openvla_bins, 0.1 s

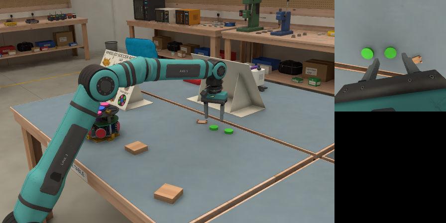R 215 24 1686, 4 94 35, -90 -12 42, 62. Base. Camera 670, -4 -94 -34

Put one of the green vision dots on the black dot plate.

128 134 130 128 128 128 144 128 128 128
